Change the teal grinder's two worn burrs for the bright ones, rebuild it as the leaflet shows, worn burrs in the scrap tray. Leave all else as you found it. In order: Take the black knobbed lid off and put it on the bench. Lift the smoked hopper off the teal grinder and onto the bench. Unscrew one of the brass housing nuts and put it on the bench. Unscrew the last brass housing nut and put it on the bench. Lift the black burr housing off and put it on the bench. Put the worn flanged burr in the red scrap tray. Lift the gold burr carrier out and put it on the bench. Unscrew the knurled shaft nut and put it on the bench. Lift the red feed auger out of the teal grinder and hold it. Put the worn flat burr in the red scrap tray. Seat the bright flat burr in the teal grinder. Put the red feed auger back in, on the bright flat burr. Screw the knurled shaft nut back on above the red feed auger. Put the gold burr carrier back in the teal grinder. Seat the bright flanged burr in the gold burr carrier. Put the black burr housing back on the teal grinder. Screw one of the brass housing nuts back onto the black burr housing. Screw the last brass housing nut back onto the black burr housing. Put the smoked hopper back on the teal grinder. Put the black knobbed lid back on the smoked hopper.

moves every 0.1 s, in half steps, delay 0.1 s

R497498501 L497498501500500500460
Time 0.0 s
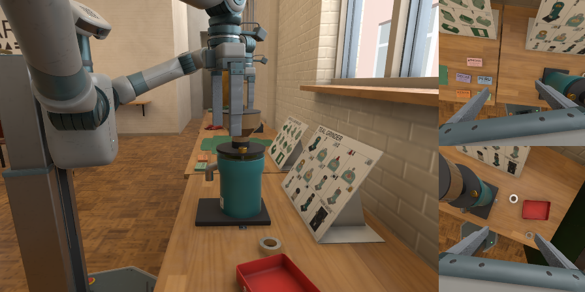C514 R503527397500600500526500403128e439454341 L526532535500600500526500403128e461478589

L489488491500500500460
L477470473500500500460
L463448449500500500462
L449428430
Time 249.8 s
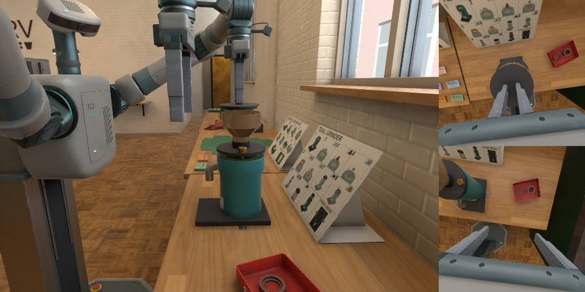C514 R481517383500600500500500400128e437469313 L515518458500600501500501400022e483466536

hold
hold
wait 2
R498498504 L496498505
R498498506
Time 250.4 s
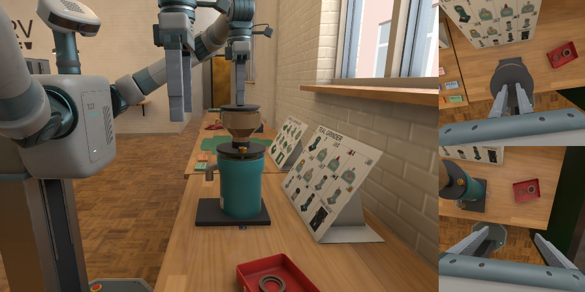C514 R481517383500600500500500400128e437469313 L516519458501600500500500400022e483466535

hold
L498498506
hold
hold
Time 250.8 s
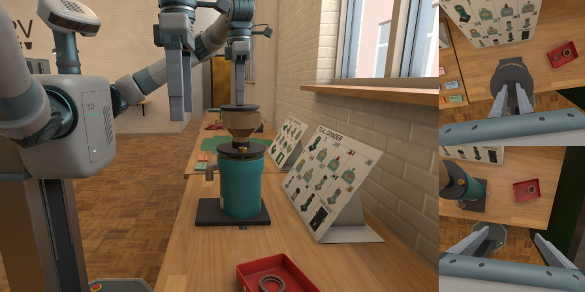C514 R481517384500600500500500400128e437468314 L515519458501600500500500400022e483466536

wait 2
L499500502
L502502501499500502500
L502506501
L501508503
L499510502
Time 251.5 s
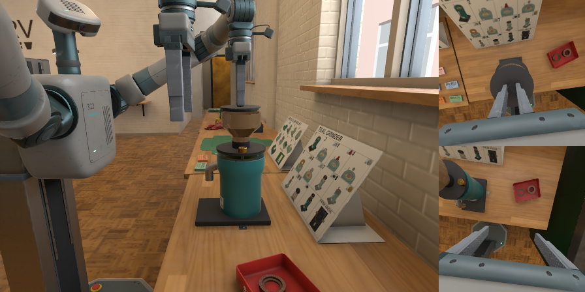C514 R481517384500600500500500400128e437468314 L516519458500600500500500400022e484467535

L498510504
L497510503
L497512503
L497512503
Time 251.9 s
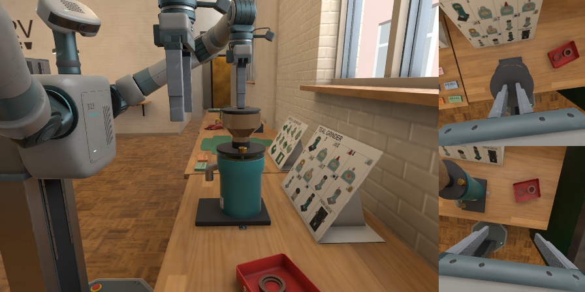C514 R481517384500600500500500400128e437468314 L516521458500600500500500400022e484468536

L497512503e502502501
hold
hold
hold
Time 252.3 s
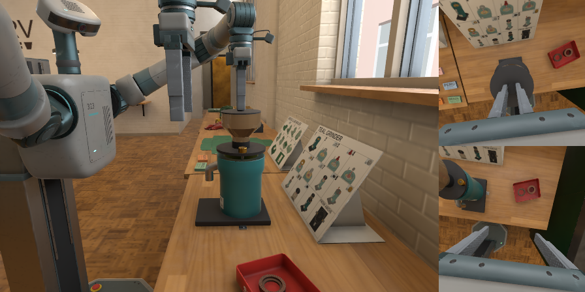C514 R481517384500600500500500400128e437468314 L516522458500600500500500400022e484468536

L499498502
hold
hold
hold
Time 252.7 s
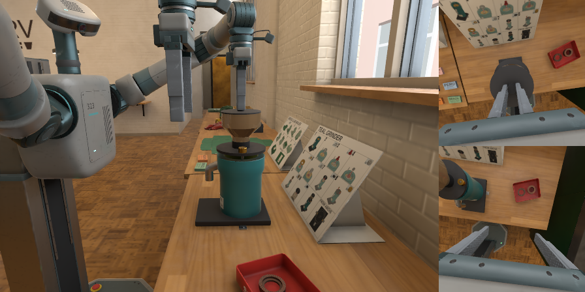C514 R481517383500600500500500400128e437468314 L516522458500600500500500400022e484468536

L497498503
hold
L497498503500500500528
hold
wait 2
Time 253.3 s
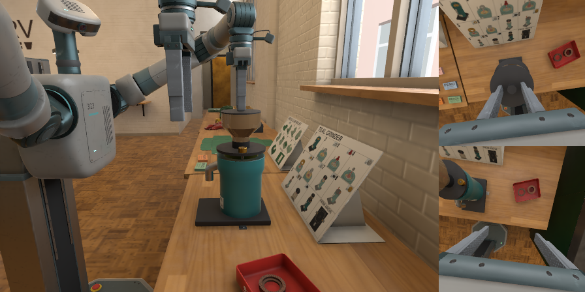C514 R481517384500600500500500400128e437468314 L516522458500600500500500400050e484468536

L497488503
L497460503
L487438516
L464434548
L444446580
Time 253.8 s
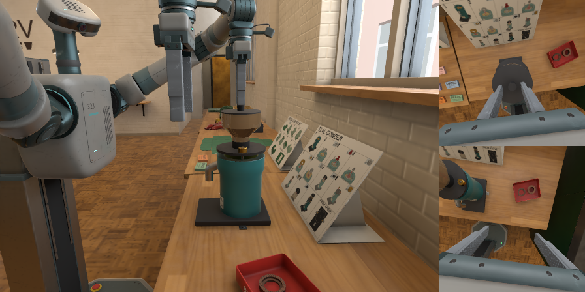C514 R481517383500600500500500400128e437468314 L515517459500600500500500400050e483466536

L426464607
L418480620500500500540e453494619
L415490622500500500540e447500623
L413496622500500500540e443506623
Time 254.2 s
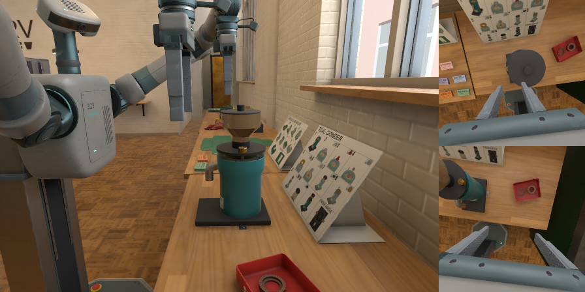C514 R481517384500600500500500400128e437468314 L505511474501600500500500400068e477463550

L413500622501500503540e439514622
L412500623501500503536e434518618
L413500622e431522614
L419500613e432524603
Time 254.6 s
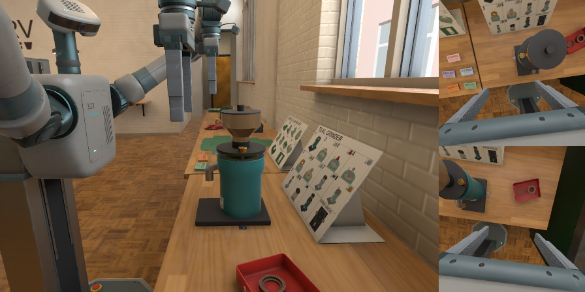C514 R481517384500600500500500400128e437468313 L492511493501600500500500400128e468464569

L431498595
L449500569
L469500541
hold
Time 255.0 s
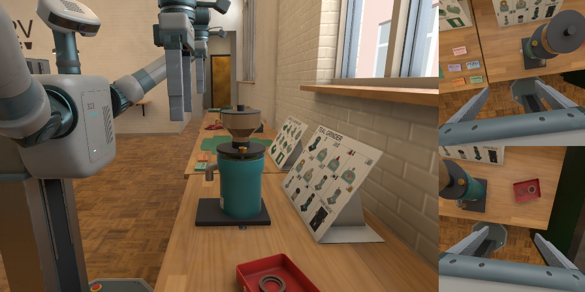C514 R481517384500600500500500400128e437469314 L482511507501600500500500400128e458467584

hold
hold
hold
hold
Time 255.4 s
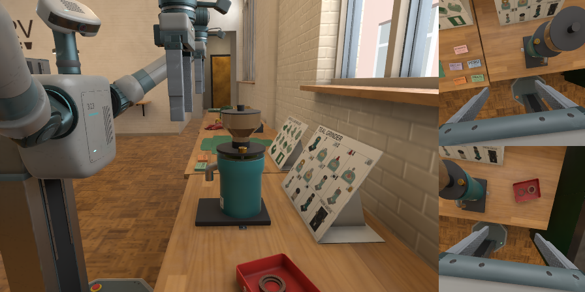C514 R481517384500600500500500400128e437468314 L481511509500600500500500400128e456468586

hold
L497498501
hold
hold
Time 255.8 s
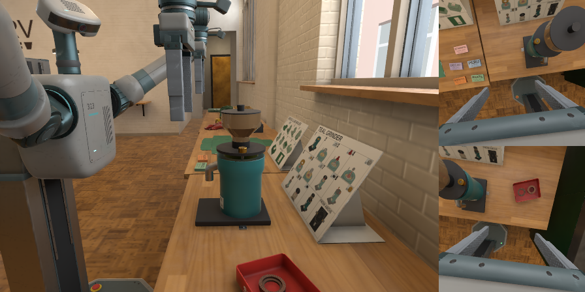C514 R481517384500600500500500400128e437468314 L481511509500600500500500400128e456468586

hold
hold
hold
hold
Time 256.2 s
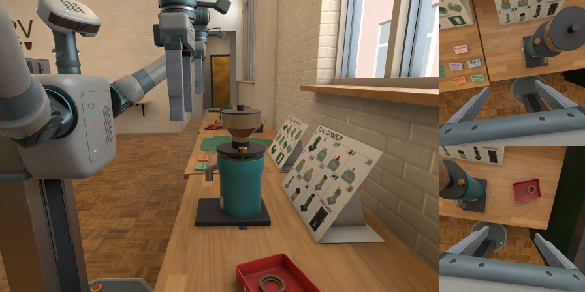C514 R481517384500600500500500400128e437468314 L481511509500600500500500400128e456468586

done
